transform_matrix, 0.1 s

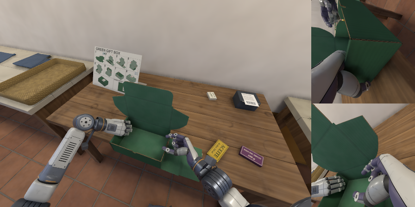R 379 -92 106, 42 88 -21, 90 -44 -5, 28, tips 15 17 125, 15 76 126, 6 44 74, -10 40 66, -21 39 59. L 520 114 29, 55 -25 -80, 42 91 1, 15, tips 15 -34 124, 21 -63 125, 4 -64 125, -12 -62 122, -27 -64 109. Base. Head -7 45. Camera 131 -10 603, 70 -9 -70, -12 -99 0
right matrix: 0.136 0.899 0.417 0.379 0.167 -0.436 0.884 -0.092 0.976 -0.051 -0.210 0.106; gripper: 0.028; thumb: 0.015 0.017 0.125; index: 0.015 0.076 0.126; middle: 0.006 0.044 0.074; ring: -0.010 0.040 0.066; little: -0.021 0.039 0.059
left matrix: -0.726 0.415 0.548 0.520 0.335 0.910 -0.246 0.114 -0.601 0.005 -0.800 0.029; gripper: 0.015; thumb: 0.015 -0.034 0.124; index: 0.021 -0.063 0.125; middle: 0.004 -0.064 0.125; ring: -0.012 -0.062 0.122; little: -0.027 -0.064 0.109
base: 0.000 0.000 0.000
head: -0.125 0.781

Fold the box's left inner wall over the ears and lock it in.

right matrix: 0.146 0.894 0.423 0.368 0.165 -0.444 0.881 -0.117 0.975 -0.059 -0.213 0.109; gripper: 0.033; thumb: 0.015 0.013 0.125; index: 0.015 0.080 0.126
left matrix: -0.711 0.431 0.556 0.522 0.336 0.902 -0.271 0.114 -0.618 -0.006 -0.786 0.033; gripper: 0.025; thumb: 0.014 -0.026 0.124; index: 0.021 -0.068 0.125; middle: 0.004 -0.068 0.125; ring: -0.012 -0.069 0.122; little: -0.027 -0.071 0.109
